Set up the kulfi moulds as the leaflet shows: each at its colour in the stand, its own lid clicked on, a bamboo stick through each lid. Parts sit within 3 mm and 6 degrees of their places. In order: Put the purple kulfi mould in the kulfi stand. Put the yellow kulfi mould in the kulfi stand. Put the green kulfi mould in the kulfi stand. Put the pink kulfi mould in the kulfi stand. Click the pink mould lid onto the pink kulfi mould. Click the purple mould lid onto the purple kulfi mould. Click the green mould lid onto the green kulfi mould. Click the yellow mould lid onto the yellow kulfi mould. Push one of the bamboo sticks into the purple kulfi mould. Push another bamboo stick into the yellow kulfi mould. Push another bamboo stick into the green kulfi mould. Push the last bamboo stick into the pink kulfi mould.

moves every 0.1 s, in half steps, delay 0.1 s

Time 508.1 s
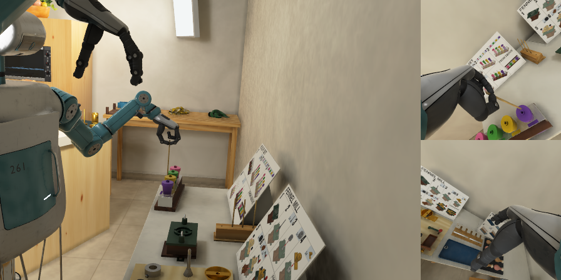C512 R455513432500600500597500475096t515488623i521606624m504606625e400513394 L465598650511599500401511501000t518463606i520448608m506456567e388592620

L501526498513498500500
L500524497508498499500
L498522499
L500522500
L502532501
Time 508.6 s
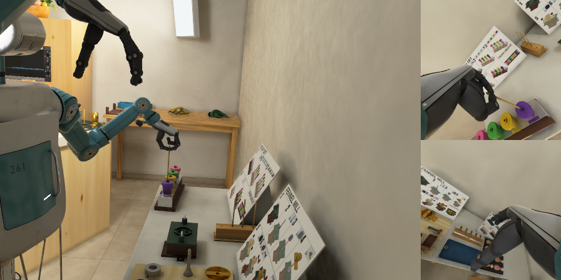C512 R454513432500600500597500475096t515488623i521606624m504606625e400513394 L465604650511599508401511500000t518463606i520448608m506456567e385596618

L500542500
L498554499
L497562500
L499566502
L500564500
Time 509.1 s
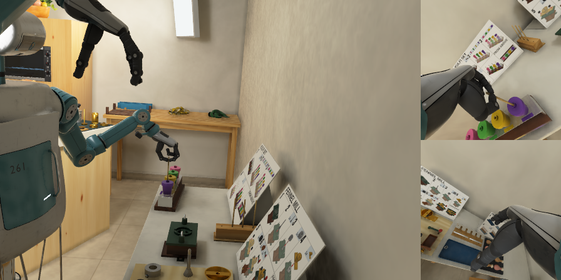C512 R454513432500600500597500475096t515488623i521606624m504606625e400513394 L465617650511599508401511500000t518463606i520448608m506456567e383600614

L500556500
L500544500
L500524500
hold
hold
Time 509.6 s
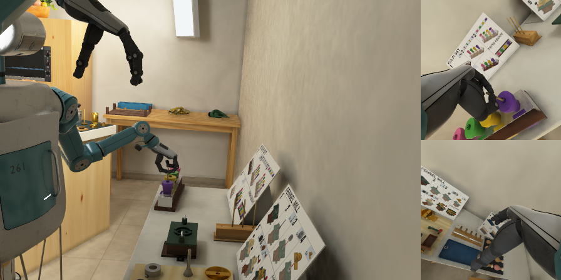C512 R455513432500600500597500475096t515488623i521606624m504606625e400513394 L465628650511599508401511500000t518463606i520448608m506456567e381604610

hold
Lt500499500i500501500
Lt501500500i500501500
Lt500501500i500499500
Lt500502500i500498500
Lt500503500i500497500
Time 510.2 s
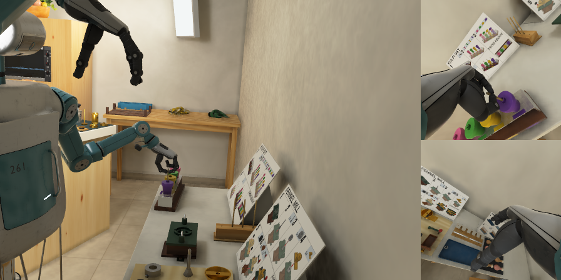C512 R455513432500600500597500475096t515488623i521606624m504606625e400513394 L465628650511599508401511500000t518464606i520447608m506456567e381604610

Lt500503500i500497500
Lt500505500i499492500m500500503
Lt500503500m500500505
Lm500500506
Li499498500
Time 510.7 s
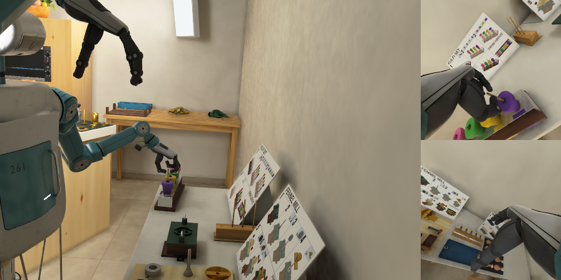C512 R455513432500600500597500475096t515488623i521606624m504606625e400513394 L465628650511599508401511500006t518469606i519439608m506457570e381604610

L500494500m500500503
L500480500
L500462490500496500500
L501446470500490500500
L510446445498482499500
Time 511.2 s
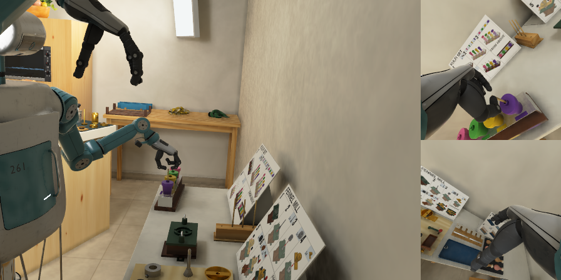C512 R455513432500600500597500475096t515488623i521606624m504606625e400513394 L465621648510599508401511497007t518469606i518438608m506457574e381603610

L526460421498474499500
L546478412496470499500e533524475
L562490414496470499500e551520474
L572496417496470499500
L577498421497472498500
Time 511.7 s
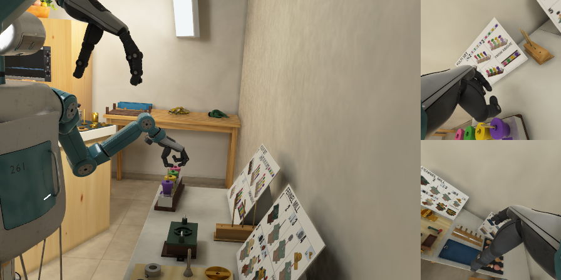C512 R455513432500600500597500475096t515488623i521606624m504606625e400513394 L478615626509599508405511471007t518469606i518438608m506457574e390608605

L580500423497474498500
L579502425497474498500
L581504426498474499500
L582504427498476499500
L584506431497476498500
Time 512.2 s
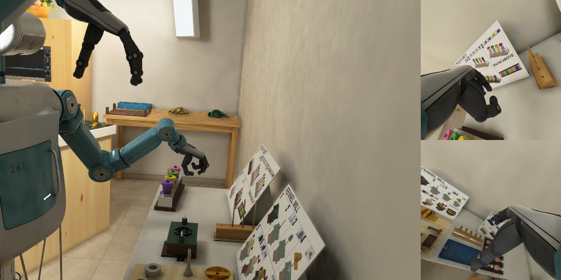C512 R455513432500600500597500475096t515488623i521606624m504606625e400513394 L499616606507599509415511449007t518469606i518438608m506457574e412608595

L587510434497478498500
L591514439498480499500
L593516446498482499500
L587518454498484499500
L572516463498488499500
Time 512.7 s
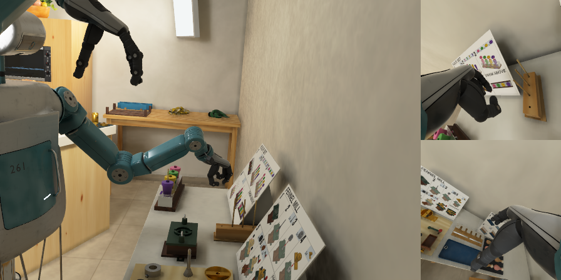C512 R455513432500600500597500475096t515488623i521606624m504606625e400513394 L522619591506599508426510434007t518469606i518438608m506457574e434602579

L554512473500492497500
L536510483500494497500
L521508489
hold
hold
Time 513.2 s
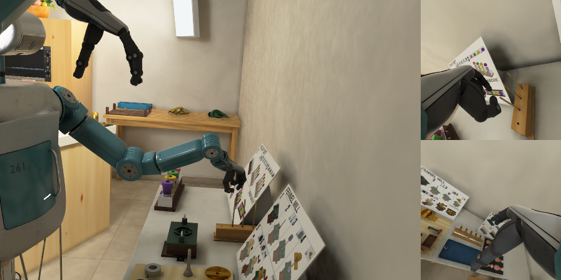C512 R455513432500600500597500475096t515488623i521606624m504606625e400513394 L531621586507599508429511430007t518469606i518438608m506457574e440597573

hold
hold
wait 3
L502508501497500500500
L503516502
L503524502498498503500
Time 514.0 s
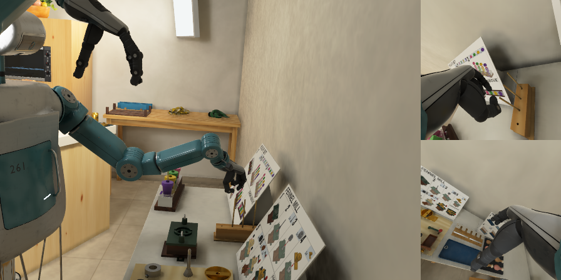C512 R454513432500600500597500475096t515488623i521606624m504606625e400513394 L531622587507600507429510430007t518469606i518438608m506457574e440597573

L502526501
L503526500
L502528501498500499500
L500528500
L500526500
